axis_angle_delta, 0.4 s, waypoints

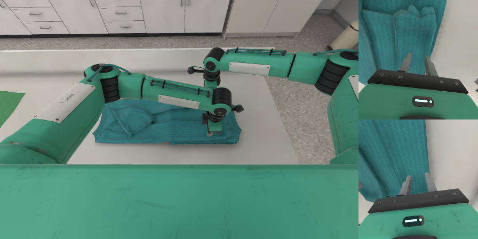R 616 -141 888, 0 0 -100, 100 1 0, 36. L 417 -135 886, 0 0 -100, -100 -1 0, 37. Base. Head 0 60. Camera 123 -2 1491, 49 0 -87, 0 -100 0

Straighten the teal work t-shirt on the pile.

right position: 0.1 0.1 -2.6
left position: 0.0 0.0 -2.6
base: 0.0 0.0 0.0
head: 0.0 -0.1
